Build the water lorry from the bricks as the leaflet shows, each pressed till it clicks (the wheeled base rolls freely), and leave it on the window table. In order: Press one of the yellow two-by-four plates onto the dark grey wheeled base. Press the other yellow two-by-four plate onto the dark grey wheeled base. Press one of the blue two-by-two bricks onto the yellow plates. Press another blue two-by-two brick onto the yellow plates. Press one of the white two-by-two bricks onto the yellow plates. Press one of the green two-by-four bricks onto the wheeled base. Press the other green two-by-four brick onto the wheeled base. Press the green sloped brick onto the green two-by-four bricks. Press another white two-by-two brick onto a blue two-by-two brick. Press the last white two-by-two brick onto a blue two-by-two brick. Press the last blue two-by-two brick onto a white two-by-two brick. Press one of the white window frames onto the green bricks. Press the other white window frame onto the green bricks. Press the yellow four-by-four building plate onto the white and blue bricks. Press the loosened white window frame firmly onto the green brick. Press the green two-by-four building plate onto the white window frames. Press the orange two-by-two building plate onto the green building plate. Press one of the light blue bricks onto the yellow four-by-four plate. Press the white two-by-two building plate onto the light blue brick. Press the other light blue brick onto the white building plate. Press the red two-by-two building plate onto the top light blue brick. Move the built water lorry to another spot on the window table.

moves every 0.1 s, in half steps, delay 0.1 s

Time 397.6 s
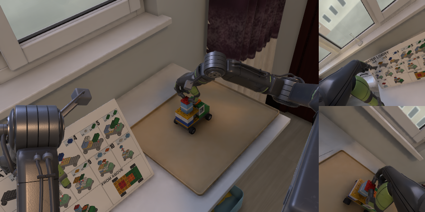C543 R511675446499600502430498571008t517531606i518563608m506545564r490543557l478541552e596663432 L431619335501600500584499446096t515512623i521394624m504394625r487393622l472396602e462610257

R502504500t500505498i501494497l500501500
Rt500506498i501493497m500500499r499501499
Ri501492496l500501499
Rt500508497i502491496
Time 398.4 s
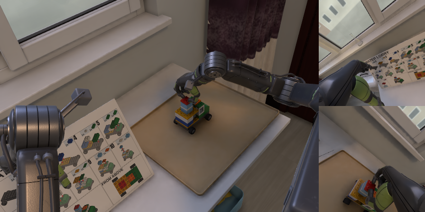C543 R511675446499600502429498571008t518531606i518562607m506545563r490543556l478542551e597663432 L431619334501600500584499446096t515512623i521394624m504394625r487393622l472396602e462610257

R502518500496500496500i502489495
R502524500495500494500t500511495i502489495
R502528500495498494500
R502530500500498498500i501489496
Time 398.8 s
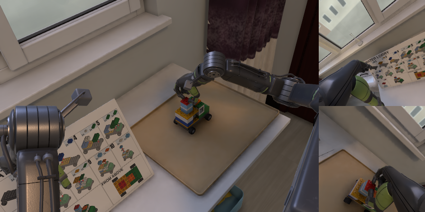C543 R511676446500600500429500571008t518531606i519563607m506545563r490543556l478542551e596663432 L431618334501600501584500446096t515512623i521394624m504394625r487393622l472396602e462610257

R504526500504500504500
R504514502504500502500
R502502502
R502500502
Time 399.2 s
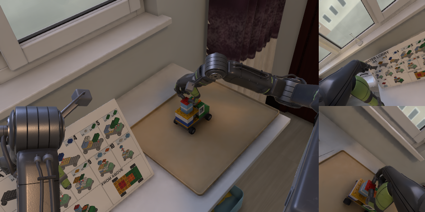C543 R511676446498600502429497571008t517531606i518563607m506545563r490543556l478542551e598664431 L431619334501600500584500446096t515512623i521394624m504394625r487393622l472396602e462611257

hold
hold
hold
R502502500
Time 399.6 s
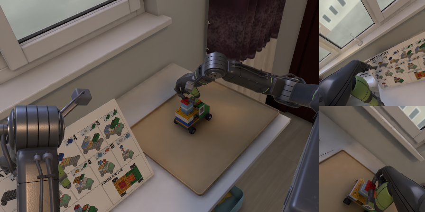C543 R511676446499600502429498570008t517531607i518562608m506545563r490543556l478542551e597663431 L431619335501600500584499446096t515512623i521394624m504394625r487393622l472396602e462610258

hold
R502500500t501506498i501495498
R502498500t500499500i500499500
Rt500498500i500502500
Rt500495501i500505500
R502494498t499495500i499506500
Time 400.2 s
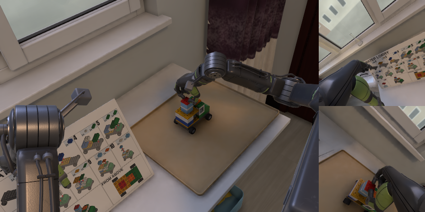C543 R511676446499600502429498570009t517530607i518562608m506545563r490543556l478542551e597663431 L431619335501600500584499446096t515512623i521394624m504394625r487393622l472396602e462610257

R502492498i499504500
R502486498t500499499m500499503r500499502l500499501
R502474500i500501500m500500506r500498505l501497503
R500468500m500500506r500499504l501498506
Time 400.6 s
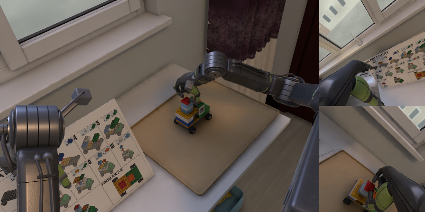C543 R511674446499600502429498570016t517525607i517568608m506544563r490543556l478542551e597663432 L431619335501600500584499446096t515512623i521394624m504394625r487393622l472396602e462610257

R500468500m500500506r501497504l500499504
R502476498m500500505r501498504l500500502
Rm500499505r500498504l500500502
Rr500500502
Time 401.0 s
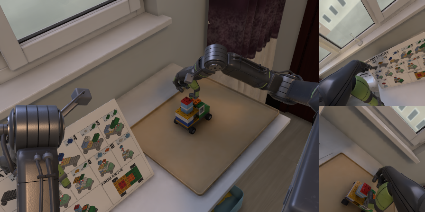C543 R511668446499600502429498570016t517526606i517568608m506544571r490540562l478540556e594661433 L431619335501600500584499446096t515512623i521394624m504394625r487393622l472396602e462610257

R502498500r500500502
Rl500500502
Rt500499501i500501502m500500501
Rt501494509i500508511m499501512
Rt500481517i501523517m499511532
Rt501471517i504532514m499539547r500501501
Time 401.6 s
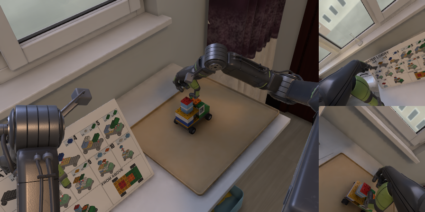C543 R511668446499600502429498570018t517524608i517571611m506543577r491539565l478540559e594661433 L431619335501600500584499446096t515512623i521394624m504394625r487393622l472396602e462610257

Rt500469508i506527505m501560538l501499501
Rt499480501i503512500m501545520
Rt497490498i503504499m501527503
Rm501512500
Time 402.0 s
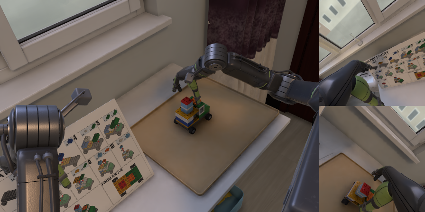C543 R511668446499600502429498570092t518492624i522602625m506595626r491540566l479539560e594661433 L431619335501600500584499446096t515512623i521394624m504394625r487393622l472396602e462610257

Ri502503499
R500494498500496500500t499512501i501488501m500489500
R500490498500488500500t500511501m500489499
R500490500498474500500t500514501i500488500m500490499
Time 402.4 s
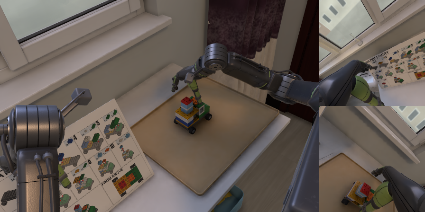C543 R511668446499600502428498569096t515490624i523603625m507604626r491540566l479539560e594660433 L431619335501600500584499446096t515512623i521394624m504394625r487393622l472396602e462610257

R502494500498458500500t500511500i500491500m500489500
R502498498500446500500t500512500i500490500m500488500
R502500498500440500500t500512500i500489500m500488500
R500500498498438500500t500510500i500490500
